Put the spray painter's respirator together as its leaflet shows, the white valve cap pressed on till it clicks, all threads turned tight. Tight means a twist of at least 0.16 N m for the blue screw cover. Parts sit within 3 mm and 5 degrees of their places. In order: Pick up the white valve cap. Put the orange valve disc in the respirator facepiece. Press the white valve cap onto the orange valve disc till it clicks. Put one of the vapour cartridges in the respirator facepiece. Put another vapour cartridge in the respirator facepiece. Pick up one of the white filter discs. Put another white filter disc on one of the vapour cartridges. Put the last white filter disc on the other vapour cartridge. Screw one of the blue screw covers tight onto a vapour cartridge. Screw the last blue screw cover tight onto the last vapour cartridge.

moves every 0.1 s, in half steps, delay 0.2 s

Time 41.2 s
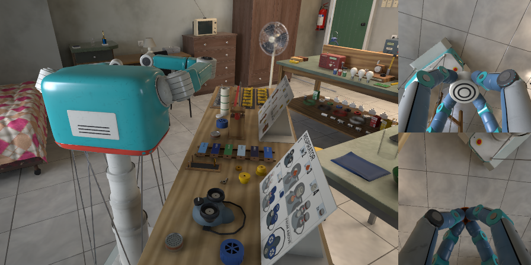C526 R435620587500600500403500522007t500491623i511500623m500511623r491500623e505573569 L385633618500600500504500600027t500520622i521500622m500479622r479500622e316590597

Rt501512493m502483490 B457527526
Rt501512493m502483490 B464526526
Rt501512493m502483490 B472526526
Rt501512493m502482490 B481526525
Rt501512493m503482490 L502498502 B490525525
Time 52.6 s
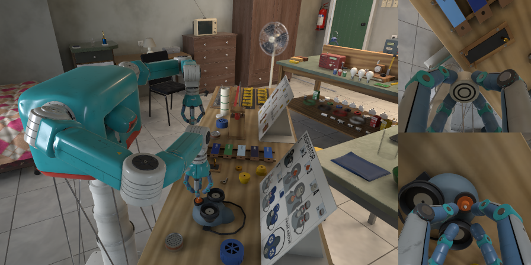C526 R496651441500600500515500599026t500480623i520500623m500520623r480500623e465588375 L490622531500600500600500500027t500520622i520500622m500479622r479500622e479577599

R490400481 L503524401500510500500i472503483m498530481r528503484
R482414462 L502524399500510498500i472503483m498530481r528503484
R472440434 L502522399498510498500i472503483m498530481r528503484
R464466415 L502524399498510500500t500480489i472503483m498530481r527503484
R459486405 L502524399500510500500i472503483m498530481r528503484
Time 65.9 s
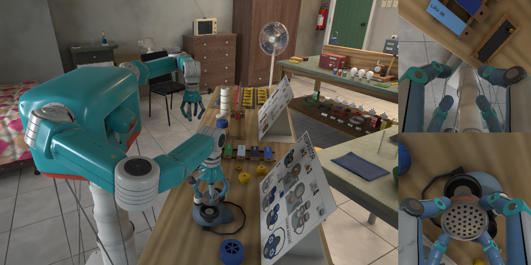C526 R506646429500600500497500600050t500469623i532500622m500532623r468500622e462589371 L490620538499600500595501469046t500530623i530500623m500470623r470500623e470573608

R493526489
R493524491
R496520496500500498500
R498518500
R498516500e500504502
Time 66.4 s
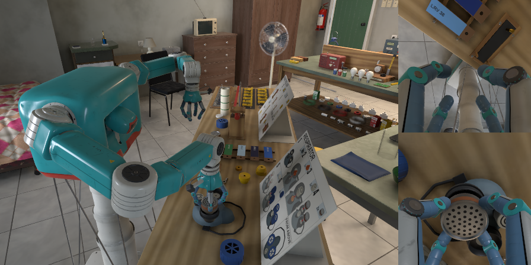C526 R505652427500600500497500600050t500469623i532500622m500532623r468500622e461592370 L490620538499600500595501469046t500530623i530500623m500470623r470500623e470573608

R500514500
R500506500
hold
hold
R498500500
R498502500t500512496i483500494m500482494r517500495
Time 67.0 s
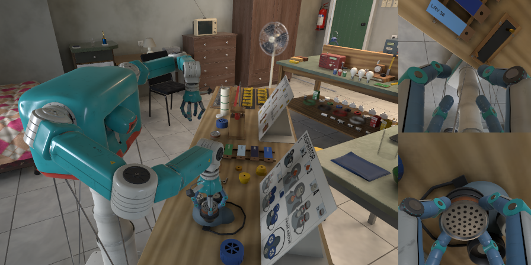C526 R505656427500600500497500600050t500469622i532500622m500532623r468500622e461593370 L490620538499600500595501469046t500530623i530500623m500470623r470500623e470573608

Rt500504499i494500499m500494499r506500499
Rt500499500i501500500m500501500r499500500
Rt500498500i502500500m500502500r498500500
Rt500497500i503500500m500503500r497500500
Rt500496500i504500500m500504500r496500500
Rt500495500i505500500m500505500r495500500
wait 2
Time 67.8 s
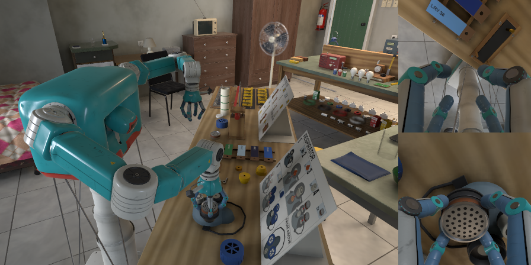C526 R505657427500600500497500600058t500465623i535500623m500536623r465500623e461594370 L490620538499600500595501469046t500530623i530500623m500470623r470500623e470573608

hold
Rr499500501
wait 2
R498472500 L504512526500490498500t500508500i508500500m500492500r492500500
R498446500 L513526553500480498500t500512500i512500500m500488500r488500500
R498424500 L521536572500472500500m500489500
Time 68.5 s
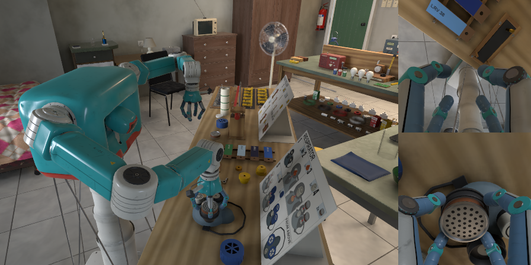C526 R505657427500600500497500600065t500461623i539500623m500539623r460500623e461594370 L490620538499600500595501469046t500530623i530500623m500470623r470500623e470573608

R498412500 L528544584500466500500
R500404498 L534548587500464500500
R496400498 L540548587500464500500
R483404490 L544548584500466498500
R466414477 L548548582502466498500
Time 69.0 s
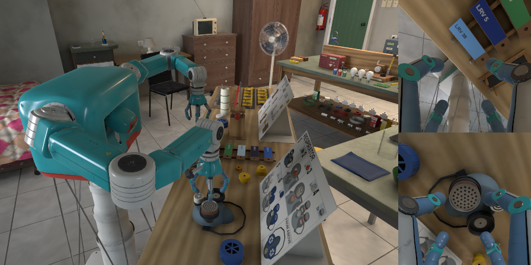C526 R505639427501600500497500600065t500461623i539500623m500539623r460500623e461584368 L496630556500600500600500492069t500542623i541500623m500459623r459500624e456572618

R444440463e468464459 L550546580502464500500
R429464453498500502500e452472444 L554546579500464500500e502516502
R421482447 L553548575500466498500
R419494447 L549550568500470498500
R419500447 L530554545500478498500
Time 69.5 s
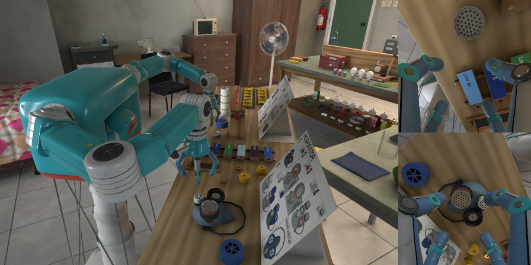C526 R493617419500600500498500600065t500461623i539500623m500539623r460500623e454573359 L511646582499600500596501529070t500542623i542500623m500458623r458500623e452574621

R425500451 L514548523502490498500
R442510463 L505528508
R464516477
R485512491 L500498500
L498498500500498500500
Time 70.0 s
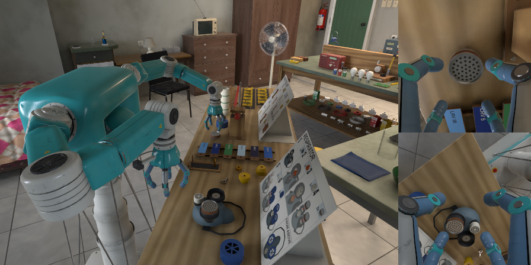C526 R473618406500600500498500600065t500461623i539500623m500539623r460500623e436570344 L518658593500600500589500545070t500542623i542500623m500458623r458500623e455581619

R498498500
hold
L500500500
L502516500
L502534502
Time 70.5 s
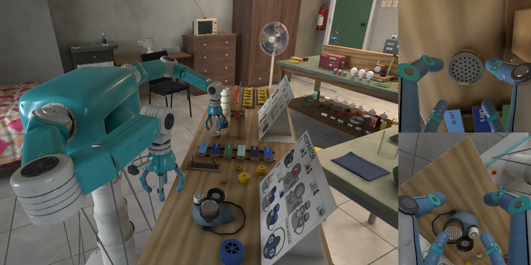C526 R471620405500600500498500600065t500461623i539500623m500539623r460500623e434570343 L518659593500600500589500545070t500542623i542500623m500458623r458500623e455581619

L502536502
L500530502
L498524500
L498520500
L500512500
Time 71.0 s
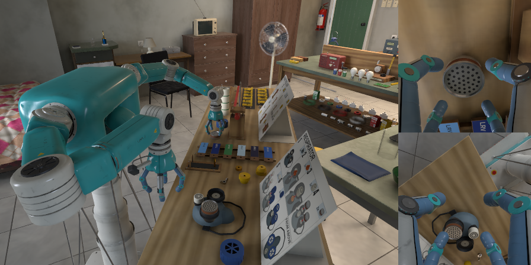C526 R471620405500600500498500600065t500461623i539500623m500539623r460500623e434570343 L519666593500600500589500545070t500542623i542500623m500458623r458500623e456586618

hold
hold
L498496500t500496500i496500500m500504500r504500500
Lt500488500i488500500m500512500r512500500
Lt500495499i493500499m500507499r507500499
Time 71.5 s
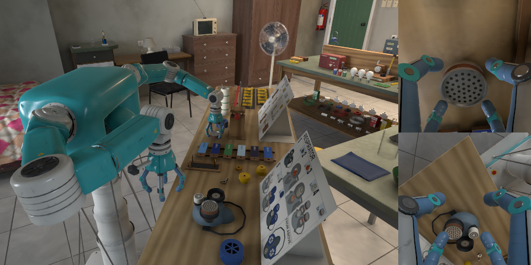C526 R471620405500600500498500600065t500461623i539500623m500539623r460500623e434570343 L519670593500600500589500545070t500542623i542500623m500458623r458500623e456588617

Lt500498500i498500500m500502500r502500500
Lt500498500i498500500m500502500r502500500
Lt500492498i490500498m500510498r511500497
Lt500486496i481500495m500519494r520500494
Lt500498500i498500500m500503500r503500500
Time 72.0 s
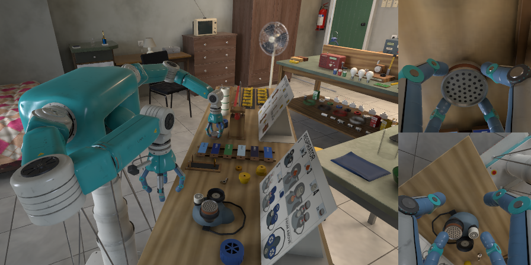C526 R471620405500600500498500600065t500461623i539500623m500539623r460500623e434570343 L519670593500600500589500545056t500535623i535500623m500465623r465500623e456588618

Lt500492498i489500497m500511497r511500497
Lt500486495i480500493m500520493r520500493
Lt500483494i477500491m500524491r524500491
hold
Lt500485495i478500492m500522492
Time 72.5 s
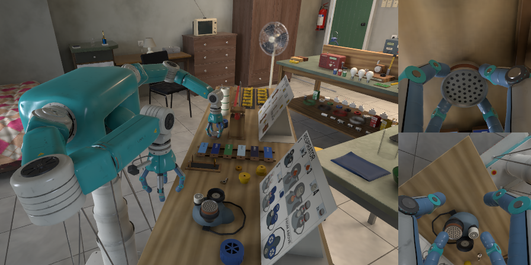C526 R471620405500600500498500600065t500461623i539500623m500539623r460500623e434570343 L519670593500600500589500545051t500532623i532500623m500468623r468500623e456588618

Lr522500492
hold
L498492500
L498468500
L500440500
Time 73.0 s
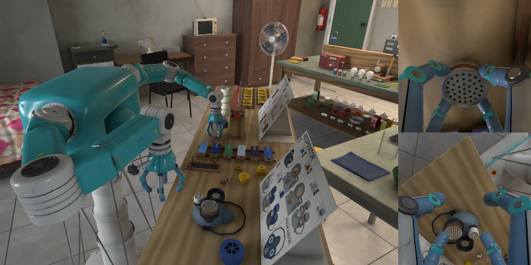C526 R471620405500600500498500600065t500461623i539500623m500539623r460500623e434570343 L519670593500600500589500545050t500531623i532500622m500468623r469500623e456588617

L498414496
L493400489
L482408463500498500500
L472428434500496502500
L462458415500494502500
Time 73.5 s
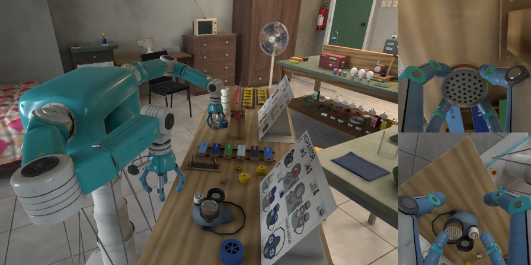C526 R471620405500600500498500600065t500461623i539500623m500539623r460500623e434570343 L518652592501600500589499546050t500531623i532500622m500468623r469500623e454579620

L459482403498494500500
L456494400498492500500
L456496400500492502500e536514478
L456498400500494502500e544518472
L458496398500492500500e547532465
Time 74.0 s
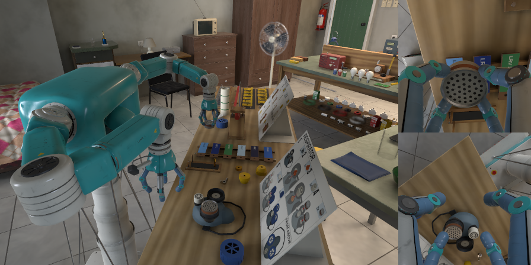C526 R471620405500600500498500600065t500461623i539500623m500539623r460500623e434570343 L509642568501600500586500551050t500531623i532500622m500468623r469500623e457577618

L464496397500492500500e556538452
L472496396498492500500
L480498393498492502500
L488496393500492502500
L496498392500492500500
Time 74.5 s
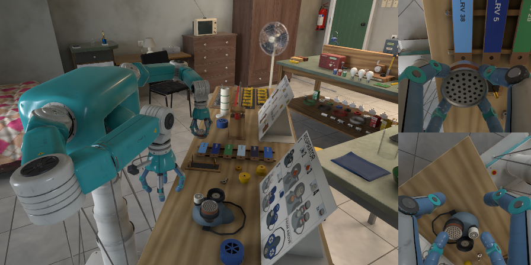C526 R471620405500600500498500600065t500461623i539500623m500539623r460500623e434570343 L500642542501600500583499556050t500531623i532500622m500468623r469500623e471585607

L504498391498492500500
L512496392498494500500
L518496392500494500500
L520496392500492500500
L520496394500492500500
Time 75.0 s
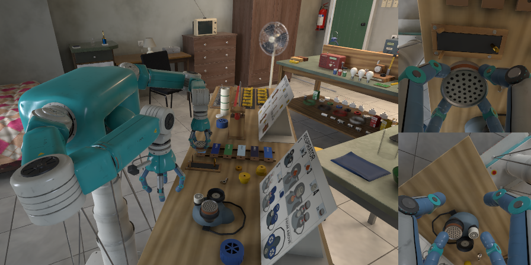C526 R471620405500600500498500600065t500461623i539500623m500539623r460500623e434570343 L499642509500600499578501562050t500531623i532500622m500468623r469500623e487593581

L520496394500492500500
L520496394498492498500
L520496394498494498500
L520496394500494500500
L520496394500492500500
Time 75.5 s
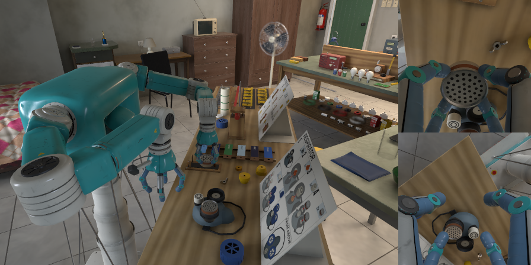C526 R471620405500600500498500600065t500461623i539500623m500539623r460500623e434570343 L505642479499600500573500568050t500531623i532500622m500468623r469500623e494593551

L519500400498494498500
L515508424498496498500
L509516451498496498500
L504512478
hold
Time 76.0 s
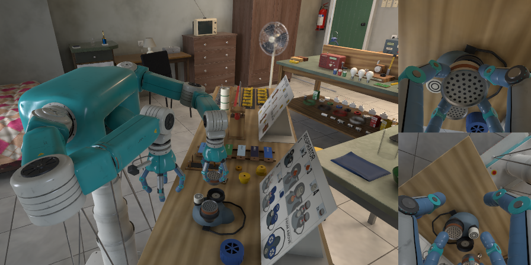C526 R471620404500600500498500600065t500461623i539500623m500539623r460500623e434570343 L511643452499600500569501572050t500531623i532500622m500468623r469500623e489590522

hold
hold
L500510500
L502524500502500500500
L500528502
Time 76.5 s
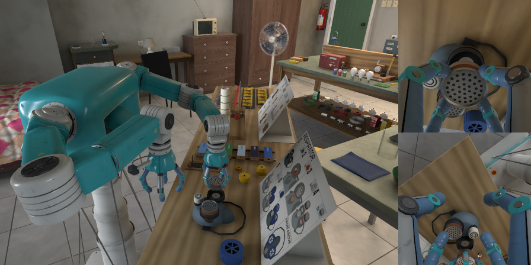C526 R471620405500600500498500600065t500461623i539500623m500539623r460500623e434570343 L511645449500600499568501573050t500531623i532500622m500468623r469500623e487590518

L500526502
L500522502
L498518500
L498516500
L498514500
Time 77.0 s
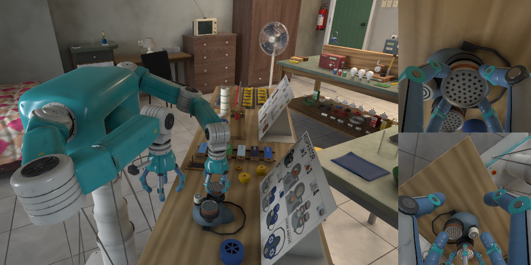C526 R471620405500600500498500600065t500461623i539500623m500539623r460500623e434570343 L512653450500600500569500573050t500531623i532500622m500468623r469500623e486594517

L498508500
hold
hold
Lt500492498i489500497m500511497r511500497
Lt500499500i499500500m500501500r501500500
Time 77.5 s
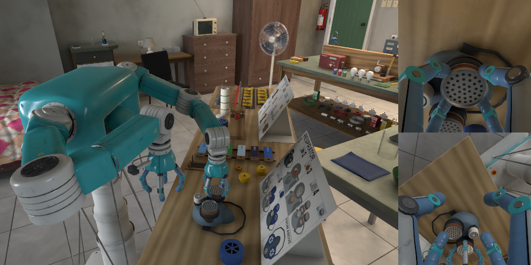C526 R471620405500600500498500600065t500461623i539500623m500539623r460500623e434570343 L512656450500600500569500573050t500531623i532500622m500468623r469500623e485595517

Lt500502500i501500500m500499500r499500500
Lt500503500i502500500m500498500r498500500
Lt500504500i503500500m500497500r497500500
Lt500505500i506500500m500495500r494500500
Li505500500m500495500
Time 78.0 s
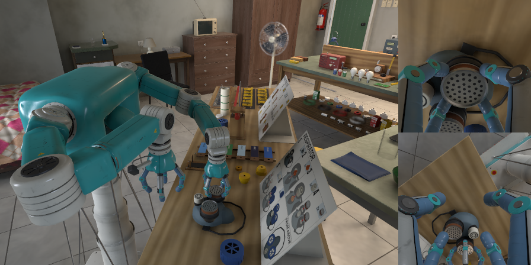C526 R471620405500600500498500600065t500461623i539500623m500539623r460500623e434570343 L512656450500600500569500573054t500534623i534500623m500466623r466500623e485595517

Lt500503500
hold
hold
hold
hold
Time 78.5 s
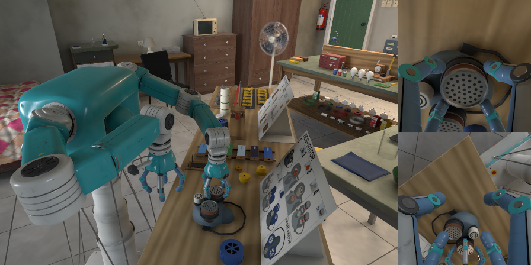C526 R471620405500600500498500600065t500461623i539500623m500539623r460500623e434570343 L512656450500600500569500573065t500539623i539500623m500461623r461500623e485595517

R498480500 L500472500
R498462500 L500446500
R498450500 L498422502
R498446500 L498408502
R498450500 L498400500502500500500
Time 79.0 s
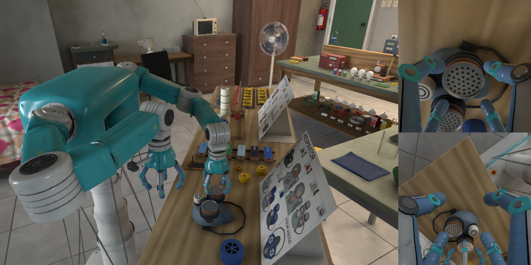C526 R471616405500600500498500600065t500461623i539500623m500539623r460500623e434568343 L512651450500600500569500573065t500539623i539500623m500461623r461500623e486592517

R498460500 L498400500
R498478500 L498398500
L496398502500502500500
L493400509500508500500
L484406518500518500500
